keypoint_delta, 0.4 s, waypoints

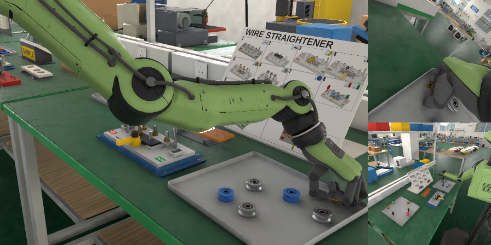R 293 422 678, 0 100 0, 87 0 -49, 11, tips 17 28 107, 17 65 108, 7 44 74, -10 40 66. Base. Camera 423, 0 35 94, 100 -1 0

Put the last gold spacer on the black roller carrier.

R500500500506500497494500503t501504500i501492500m500499499r500500500 B500500500
